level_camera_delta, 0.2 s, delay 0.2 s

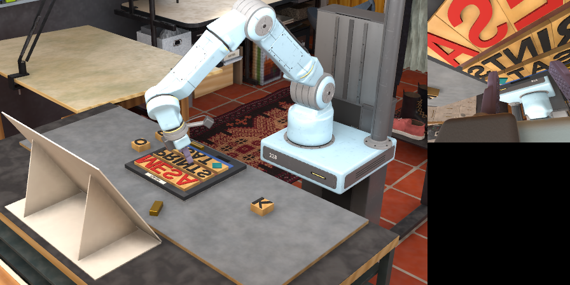R -80 779 1443, 32 94 15, -39 -1 92, 62. Base. Camera 855, -1 45 89, 100 1 0

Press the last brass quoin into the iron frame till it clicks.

R476500403487533551500 B500500500
